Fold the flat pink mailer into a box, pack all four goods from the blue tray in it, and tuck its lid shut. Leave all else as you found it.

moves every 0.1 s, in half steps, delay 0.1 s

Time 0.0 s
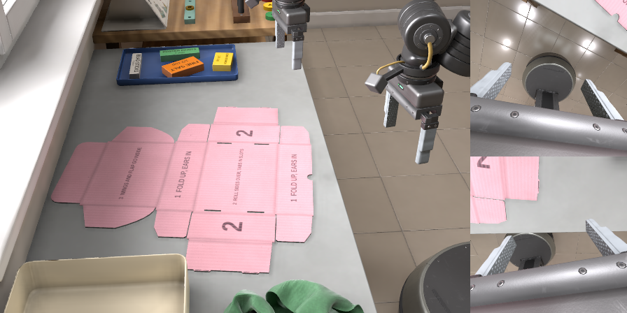C535 R521660579500600500475500597110e598614586 L565652474500600500475500597110e640618466

hold
B504500498
B515500494
B529500488
B542499482
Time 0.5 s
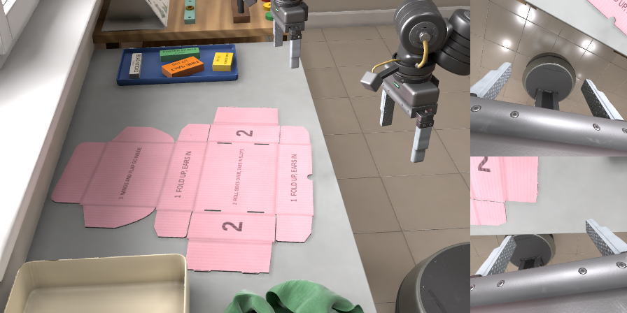C535 R517659580499600500477500597110e593614585 L560651475499600500477500597110e633618465

B551499478
B557499477
B559499477
R504498503 B557499476
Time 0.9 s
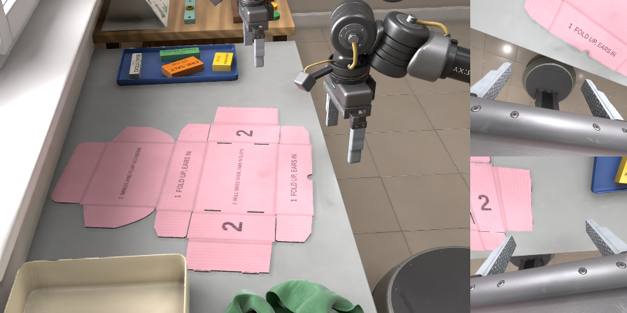C535 R496660585500600500483500599110e573614586 L530652478500600500483500599110e604618463

B551499478
B543499482
R502498499 B530499488
B517500494
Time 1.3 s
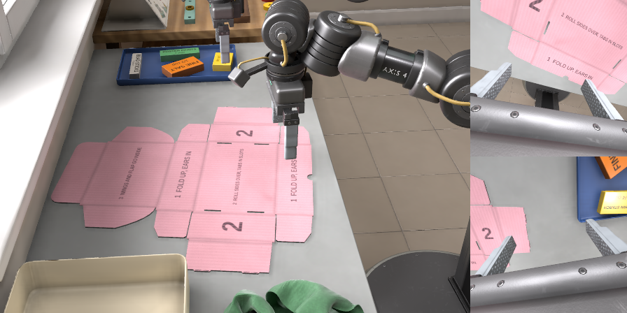C535 R480661591501600500489500599110e558614587 L508653481501600500489500599110e582618462

hold
hold
hold
hold
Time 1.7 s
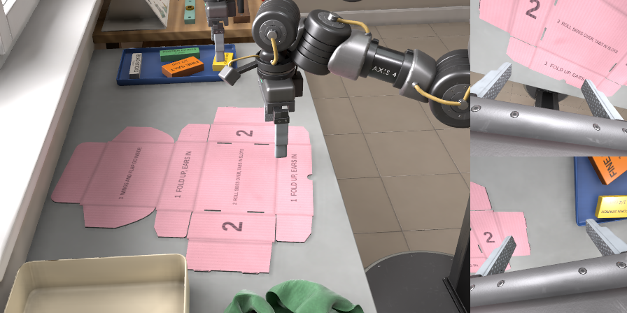C535 R480660591500600500489500599110e557614587 L509652481500600500489500599110e581618462

hold
hold
R502510499e500510500 L502510499e500510500
R504524500e500526500 L504524500e500526500
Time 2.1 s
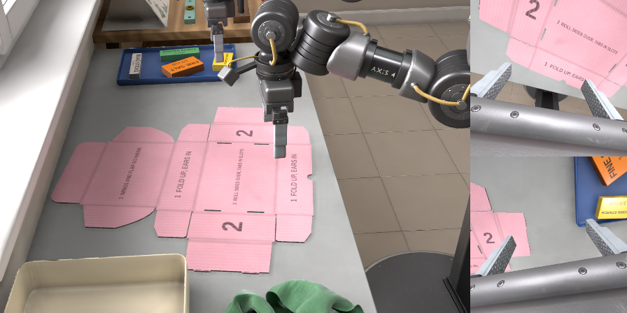C535 R479661591500600500489500599110e557615587 L508653481500600500489500599110e581618462

R503542501e500540500 L503542501e500540500
R498550501e500544500 L498552501e500546500
R497552499e500546500 L497552499e502546499
R499544498e500546500 L500544500e500546500
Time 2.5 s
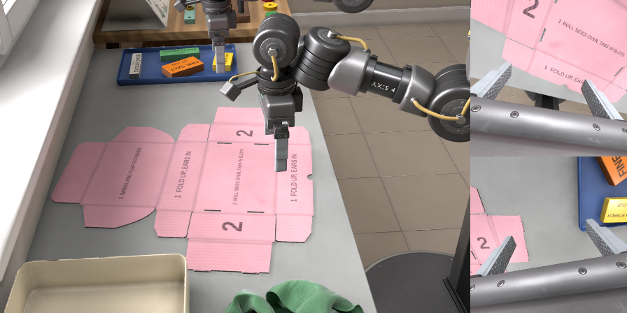C535 R480670591500600500489500599110e557623587 L508662482500600500489500599110e581627462

R502528499e500538500 L502526499e498538501
hold
L500500500
hold
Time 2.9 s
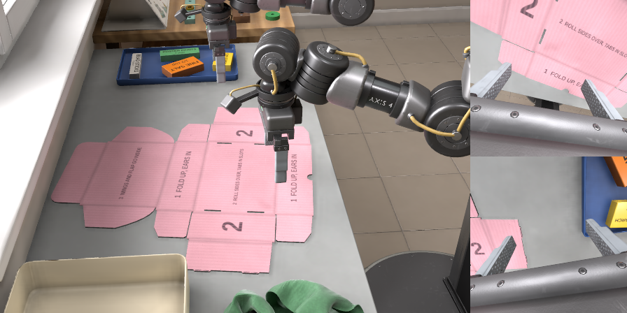C535 R480674591500600500489500599110e557628587 L508666481500600500489500599110e581632462

hold
hold
R493504454496506511460 L462512483501504515460
R487508408492512520460 L425522466503510528460
R484510380491516518460 L403526455505514522460
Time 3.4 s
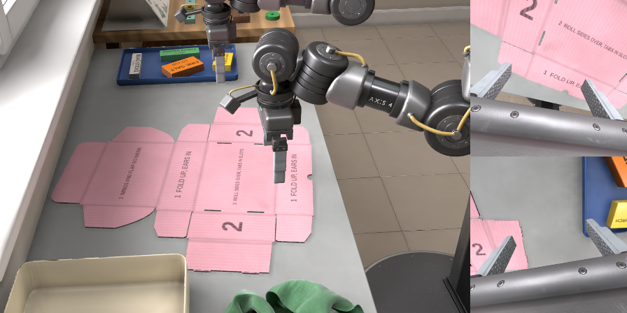C535 R479674586496600498492501600110e559629583 L504667480494600500491499600109e580631461

R482510379492518511500 L401526454506514508460
R480510380492518506500 L397526456506512499469
R480518389494516505461 L401526458505512497500
R477542411494512505500 L401526458505512502500
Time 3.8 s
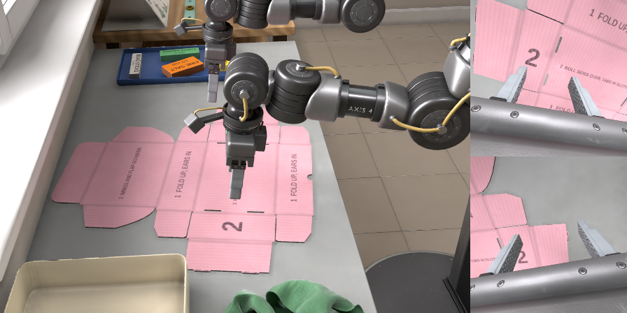C535 R475676562488599494504506600073e558628575 L484673471489599505500495600057e565624463

R476564438496508504500 L406532460505512506500
R484550468497504504500 L419552469504510507500
L439568482503506505500
R498502501 L467550492
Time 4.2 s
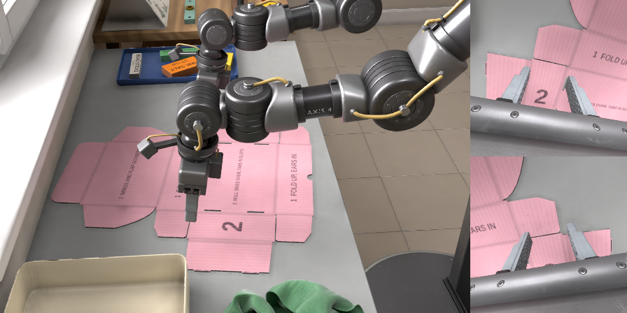C535 R472686550485599493509508599056e556626571 L467682463487599509508492599057e549613459

L487520497
hold
hold
hold
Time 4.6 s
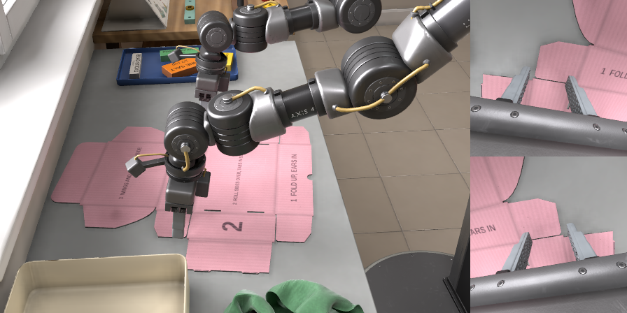C535 R472686551485599493509509599056e556626571 L464686463487599510508491599057e546610458

R499510498 L500508500
R499518498 L500516500
R499522498 L501520502
R501518497 L503518501501502502500
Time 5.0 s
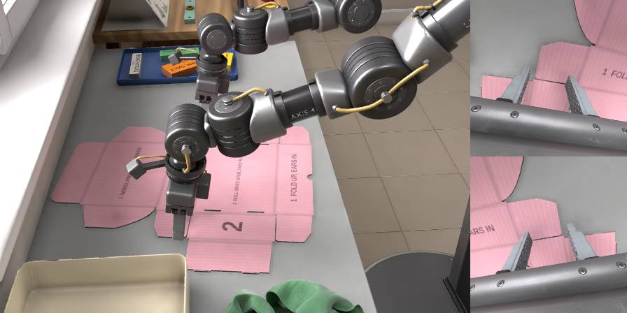C535 R471688550485599493509509599056e555626571 L464688463486599510508491599057e545609458

R508512494 L509512504
R517504489 L519506506500500500500
R528504493499496498500 L539502510500496500500
R534504501497492499500 L556502510500492500500
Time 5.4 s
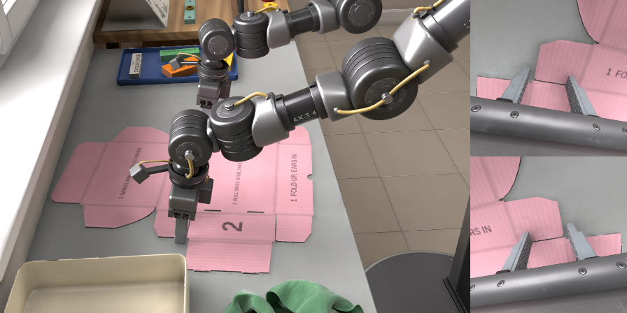C535 R472690549484599493508508599056e556626571 L465690463486598510509491599057e547611459

R537504506497490499500 L566502507500490500500
R538504508499490498500 L566502507499490498500
R539504510499492498500 L566502507501488497500
R536504509499492498500 L564502508502488499500
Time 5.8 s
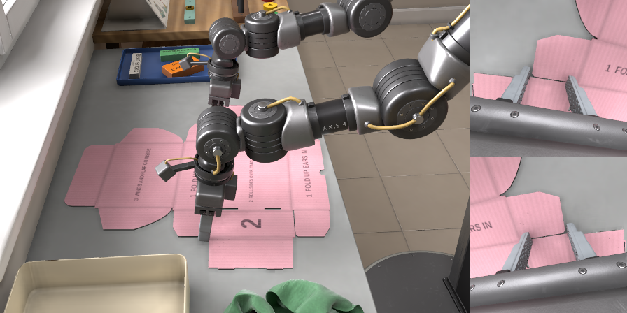C535 R478690550484598492502509600056e562629572 L477690465485598509504492600057e562622461

R530504507499492498500 L555502506500492500500
R523502506500494496500 L542498508499494498540
R507492505503496483500 L526480520499496498540
R488482504507498474500 L514462540497498499540
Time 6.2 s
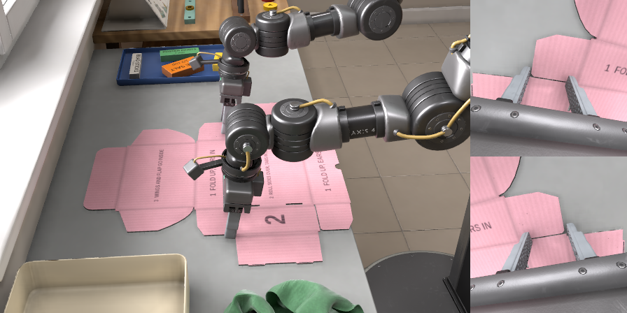C535 R485690551486599491496509600056e567631573 L488689467484599507497492600059e574629463

R483482502507500479500 L515468564493500499534
R492492502504500489500 L520484580490500498500
L526498588490500498500
L525502588493500499500
